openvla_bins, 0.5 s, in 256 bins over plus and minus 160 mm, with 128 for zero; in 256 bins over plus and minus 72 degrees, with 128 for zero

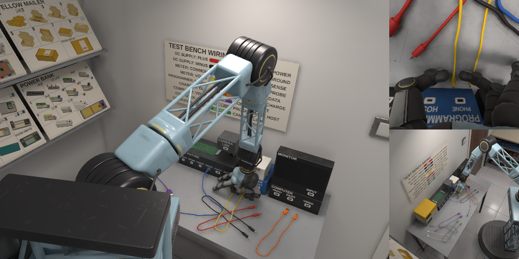R 219 304 1383, -1 77 64, -89 -30 35, 19, tips 0 -23 157, 30 124 157, 0 20 160, -30 125 156. Base. Camera 975, 2 -86 -52

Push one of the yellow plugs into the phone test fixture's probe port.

128 128 128 128 128 128 8 128 131 128 128 128 128 128 123 128 128 128 128 128 128 128
